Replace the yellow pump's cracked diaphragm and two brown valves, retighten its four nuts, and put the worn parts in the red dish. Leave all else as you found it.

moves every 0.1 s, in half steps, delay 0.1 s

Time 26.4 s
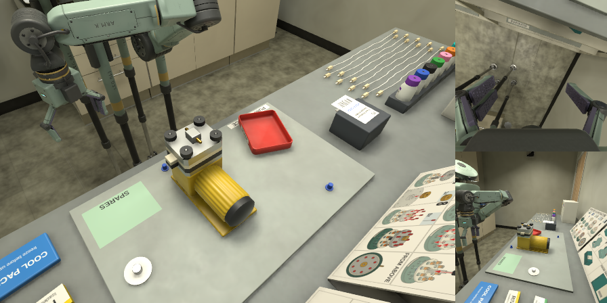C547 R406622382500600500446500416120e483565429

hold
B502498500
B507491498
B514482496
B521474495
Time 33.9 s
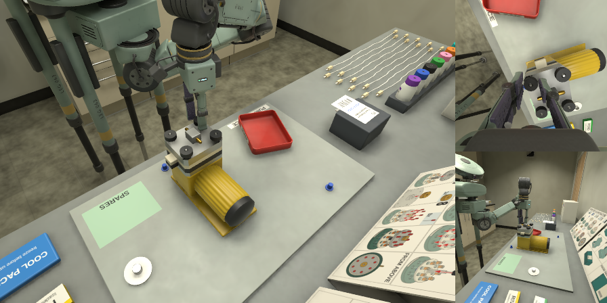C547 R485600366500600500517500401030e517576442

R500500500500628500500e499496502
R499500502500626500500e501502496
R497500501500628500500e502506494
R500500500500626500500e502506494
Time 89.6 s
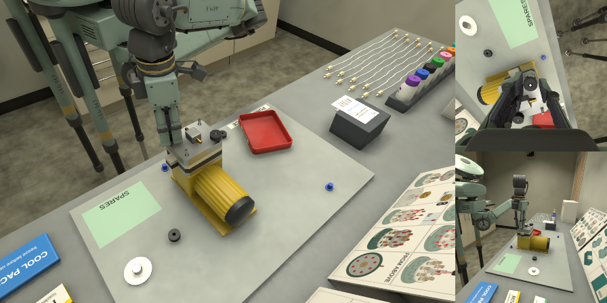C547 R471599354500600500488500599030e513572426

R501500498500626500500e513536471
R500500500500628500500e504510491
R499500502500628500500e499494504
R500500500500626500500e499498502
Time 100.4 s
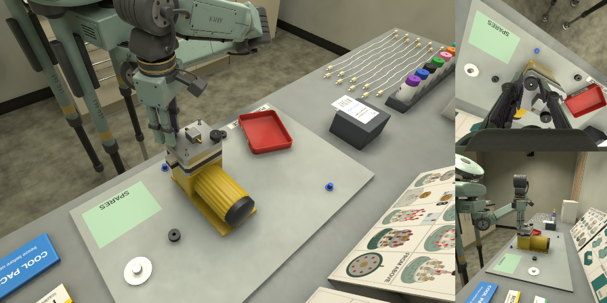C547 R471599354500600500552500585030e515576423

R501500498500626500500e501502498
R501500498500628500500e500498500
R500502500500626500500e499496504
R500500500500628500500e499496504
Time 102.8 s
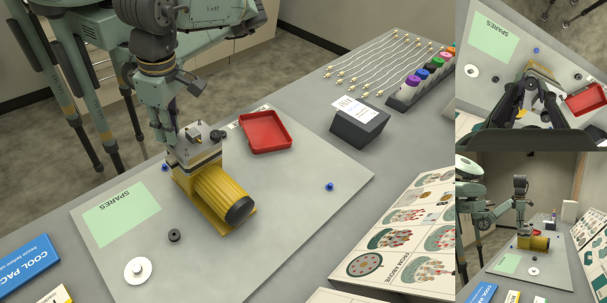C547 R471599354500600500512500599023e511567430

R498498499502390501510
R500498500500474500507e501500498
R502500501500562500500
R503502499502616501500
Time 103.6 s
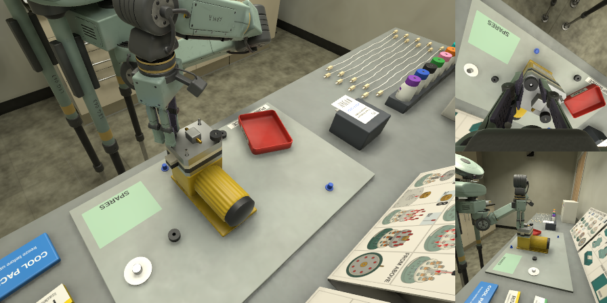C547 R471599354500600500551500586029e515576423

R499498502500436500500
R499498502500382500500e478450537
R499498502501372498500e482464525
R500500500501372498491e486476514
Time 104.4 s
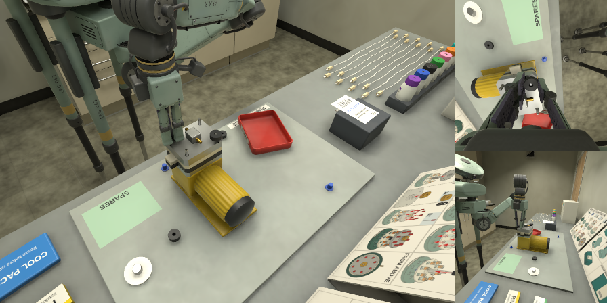C547 R470599354500600500447500585023e509563432

Re504506495
hold
R500500500500500500500
R500496500
R500478500
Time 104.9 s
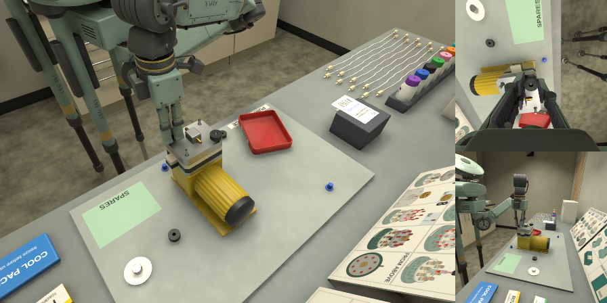C547 R470598354500600500447500585023e509564431

R500458500500502500500
R496454492500512500500
R492466482500528500500
R485490456500558500500
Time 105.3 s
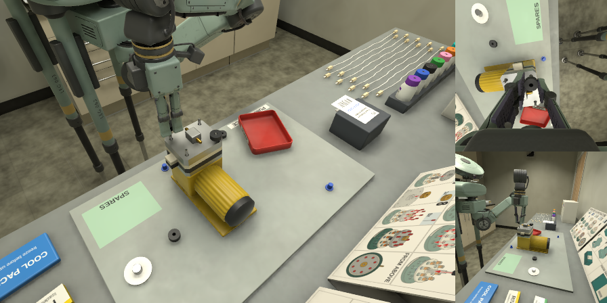C547 R470591353500600500452500588023e507562428

R477512431500586500500e502540404
R472534417500606500500e501556389
R472548417500612500500e497562394
R474558426498612499500e497564411
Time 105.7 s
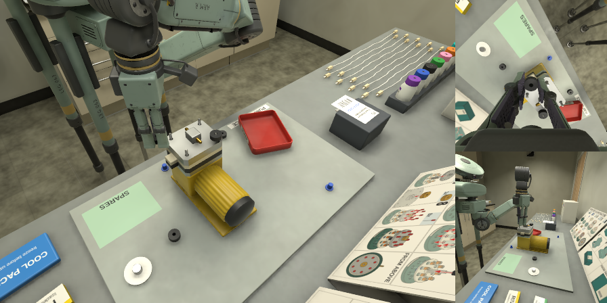C547 R465594340500600501511499599023e507571408

R476568433498612499500e495552434
R479580443497614501500e496544454
R483582453497612501500e500536472
R488590463497612501500e506540479
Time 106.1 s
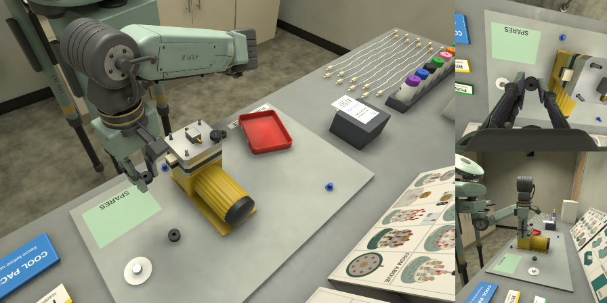C547 R461608327500600501578500562023e506581397

R491594473497612501500e509534488
R494594483499610502500e513538494
R497590490500606500500
R498570493498582499500
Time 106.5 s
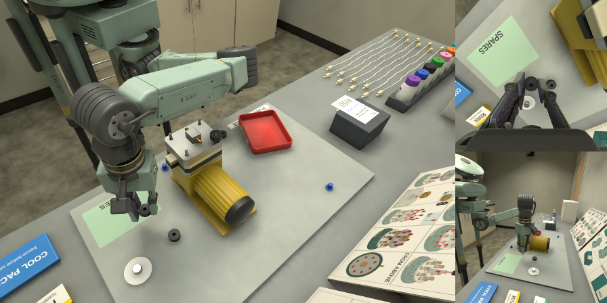C547 R459627322500600501599500488023e508589394

R499548497497556501500e508522501
R500526500499530502500e504496508
R501510503500510500513e499482508
Re498484506
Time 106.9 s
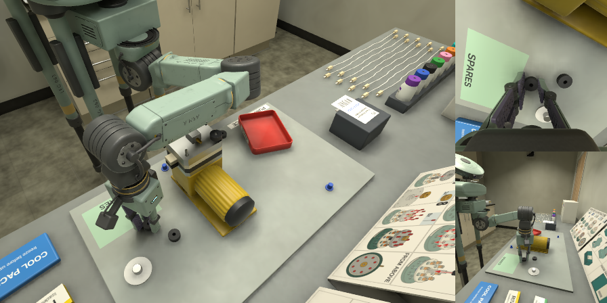C547 R459636321500600500589500455023e509591395

hold
hold
hold
hold
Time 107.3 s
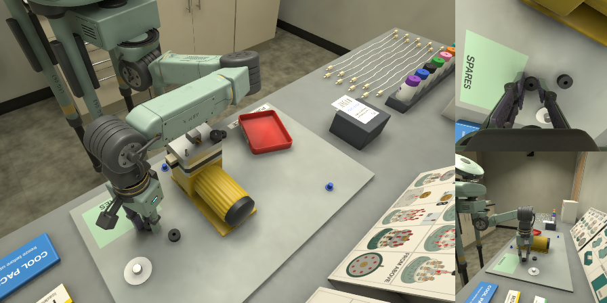C547 R459637321500600500589500455029e509590395

hold
hold
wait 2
R500472500500512500500
R500442500500530500494
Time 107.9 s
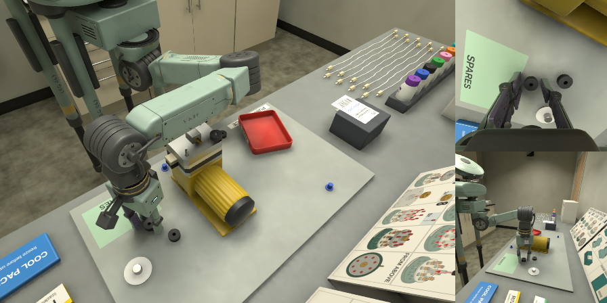C547 R459636321500600500589500454036e508589395

R502410501500564500500
R506396507500594500500
R513390511500608500500e486462503
R521388519500612500500e485454511
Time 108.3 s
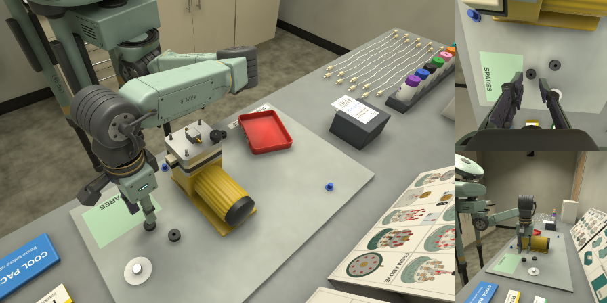C547 R460618322500600500557500418030e506583395

R530390528500614500500e490456520
R540400541500614500500e498458533
R557420553501612498500e510460553
R570438565501614498500e517460573
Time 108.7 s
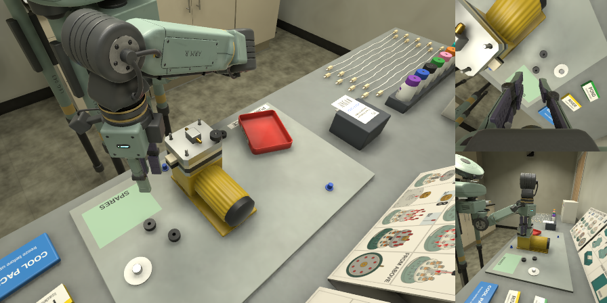C547 R466596328500600499481499402030e505574402

R580460573502616501500e524470590
R584480578502614501500e527482598
R585494581500614500500e529494599
R580502577500608500500e525500593
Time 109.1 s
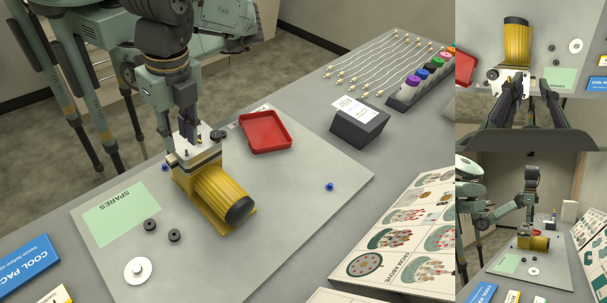C547 R483589344500600500416499446030e511570421

R563512560501590498500e521510570
R543522540503568499500e517518545
R521520519503538499500e511514521
hold
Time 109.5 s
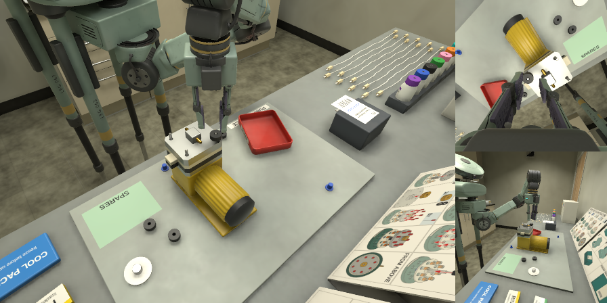C547 R494592355500600500400500501030e515573432

R500502500500502500500
hold
R501502498
hold
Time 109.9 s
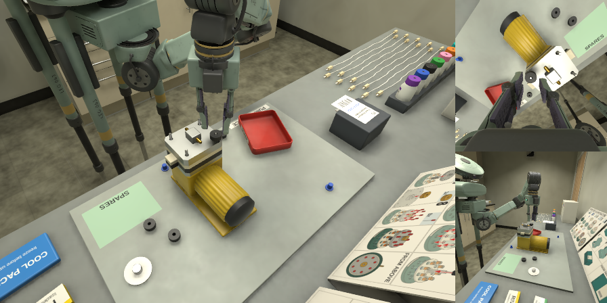C547 R495592355500600500400500504030e515573432

hold
hold
R500516500
R500532500
R500536500
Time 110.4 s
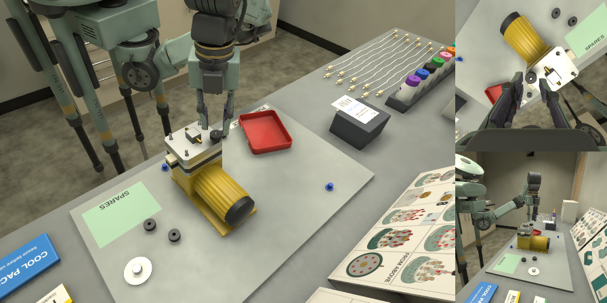C547 R495595355500600500400500504030e516575433

R500528500500500500485
R497516501
R500508500
R500502500
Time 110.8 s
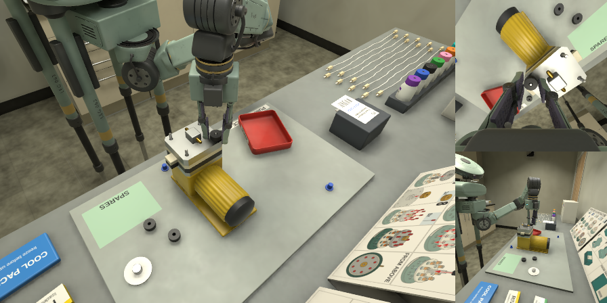C547 R495599355500600500400500503024e517577433

hold
hold
R500502500500450500500
R500502500500400500500e479456526
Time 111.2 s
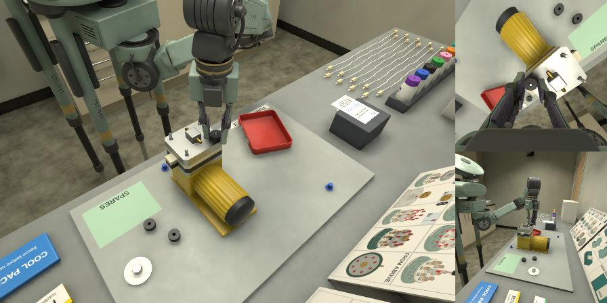C547 R495599355500600500400500501023e516576434

R500502500500376500500
R500502500500374500490e480464518
R500502500502374501500e491484507
R502502501502374501500e495492502
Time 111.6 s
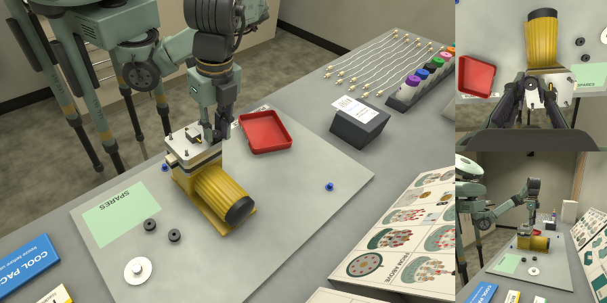C547 R495599355500600500434500425023e513568438

R502502501500374500500e497498501
R502502501501374498500e503506497
R502502501502374501500e503504497
R502502501502390501510e501500498
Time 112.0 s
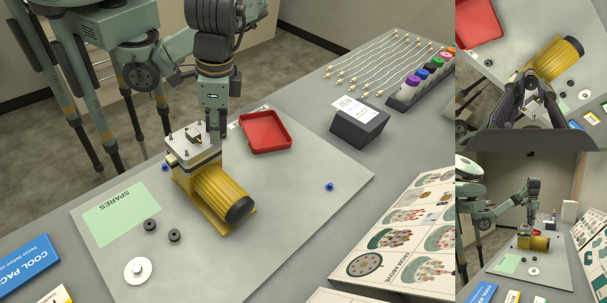C547 R495599355500600500517500401023e513568438

R499502502500470500507
R499502502501562498500
R500500500500616500500
R499500497502628501500e519540473
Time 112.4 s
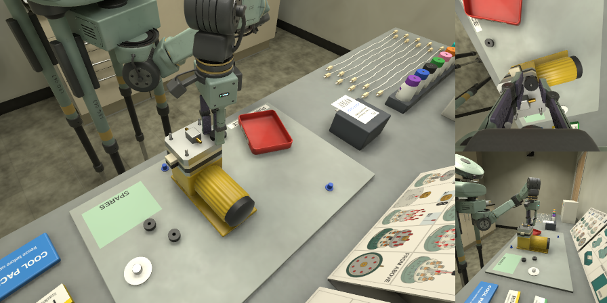C547 R495600355500600500520500402030e516574435

R500500500502628501500e510522485
R497500501500630500500e501504496
R499500502500630500500e499498502
R500500500500626500500e501506496
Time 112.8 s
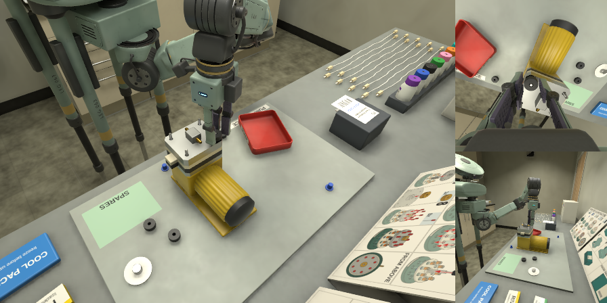C547 R495600355500600500435500424030e517577434

R500500500500626500500e501504496
R500500500500612500488e505510493
R500500500500526500500
R500500500500438500500
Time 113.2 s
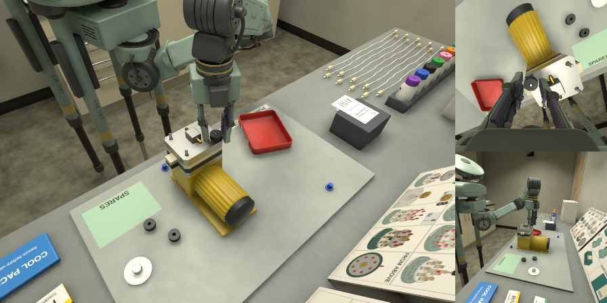C547 R495600355500600500400500492026e517577433

R498500499500386500500e476448529
R500500500500374500500
R500500500500374500491e478462519
R501500498500374500500e492488505
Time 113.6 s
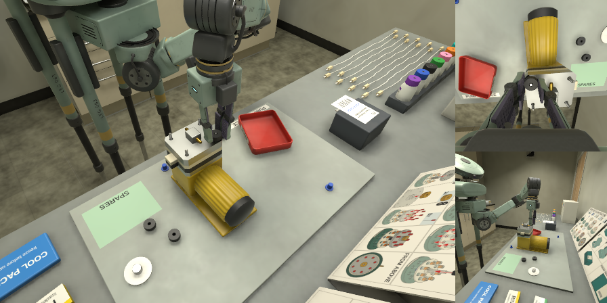C547 R495600355500600500433500426023e513568438

R501500498500370500500e497496501
R500500500500374500500e498496499
R502500501500374500500e500500500
R502500501500390500510e503506497
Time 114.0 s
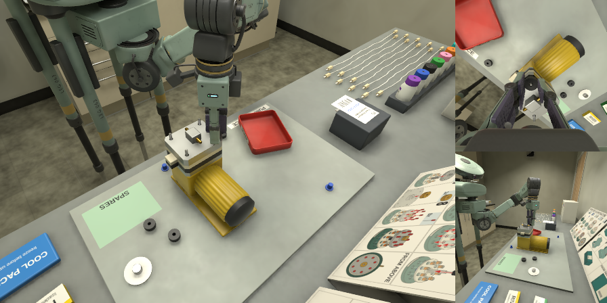C547 R495600355500600500516500401023e512568439

R502500501500470500507
R500500500500564500500
R498502499500616500500
R498502499500626500500e517536477
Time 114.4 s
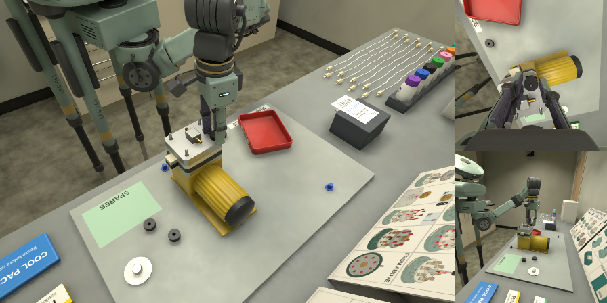C547 R495599355500600499519499402030e516574435

R500500500500628500500e506514489
R500498500500626500500e500502494
R500500500500626500500e498498499
R500502500500628500500e497494501
